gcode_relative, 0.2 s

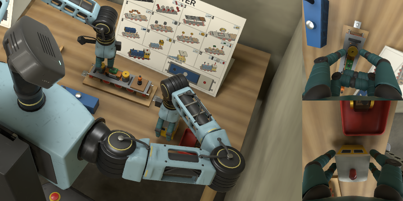R 381 -238 39, 0 0 -100, -99 -16 0, 78, tips 18 -47 131, 19 47 131, -19 47 131, -19 -47 131. L 438 45 96, 0 0 -100, 91 41 0, 29, tips 19 22 131, 19 -23 131, -19 19 81, -19 -12 104. Base. Camera -388 -540 1459, 48 24 -84, 52 -85 6

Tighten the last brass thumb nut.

T1 G91 G1 X0.0 Y0.0 Z0.0 A0.0 B0.0 C0.0 S78.7
T2 G91 G1 X4.1 Y4.2 Z-3.1 A0.4 B-0.3 C19.8 S29.1
